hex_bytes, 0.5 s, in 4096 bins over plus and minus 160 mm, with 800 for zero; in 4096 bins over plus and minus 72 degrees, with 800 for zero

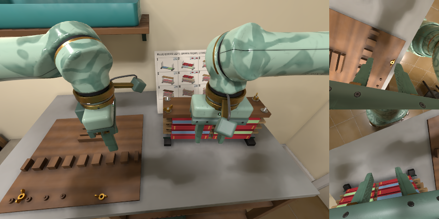R 114 294 219, 1 100 0, -100 1 3, 46. L -131 293 219, 0 100 -2, 24 -2 -97, 46. Base. Head 0 42. Camera 502, 0 67 74, 100 0 0

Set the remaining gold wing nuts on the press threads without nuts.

7FE7FC80180080080093C8027FA7F880080080095A79B97C800800800
